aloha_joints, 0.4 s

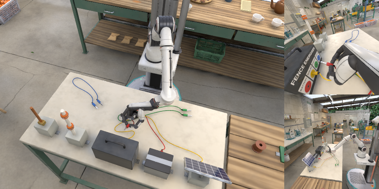R joints -18 35 95 -92 74 166, 773 -5 928, 74 -21 -64, -28 -96 0, 0, tips 24 51 154, 26 80 157, 9 64 88, -14 61 79, -31 59 72. Torso joints 459. Base. Camera 1320 202 1985, -60 -14 -79, -26 97 3
[-0.320, 0.616, 1.656, -1.609, 1.289, 2.895, 0.00, 0.024, 0.051, 0.154, 0.026, 0.080, 0.157, 0.009, 0.064, 0.088, -0.014, 0.061, 0.079, -0.031, 0.059, 0.072, 0.459, 0.000, 0.000, 0.000]

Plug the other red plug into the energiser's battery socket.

[-0.358, 0.637, 1.605, -1.524, 1.156, 2.737, 0.00, 0.026, 0.065, 0.148, 0.028, 0.067, 0.149, 0.009, 0.064, 0.088, -0.014, 0.062, 0.079, -0.030, 0.059, 0.072, 0.459, 0.000, 0.000, 0.000]
